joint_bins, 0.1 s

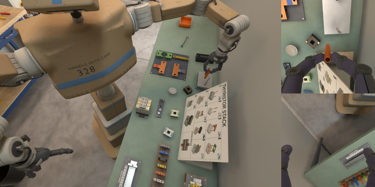R joints -31 140 24 126 -50 22 69, 314 -352 290, 0 0 -100, 0 100 0, 126, tips 0 -74 146, 0 74 147. L joints 112 73 -120 80 -83 9 -45, 329 569 215, -1 -1 -100, 78 63 -1, 8, tips 0 12 147, 0 -13 147. Torso joints 667. Base. Camera 567 -106 918, -43 29 -86, 57 82 -1

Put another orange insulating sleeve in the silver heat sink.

128 128 128 128 128 128 128 255 128 128 128 128 128 128 127 123 126 111 128 133 116 0 128 128 128 128 128 128 128 128 128 128
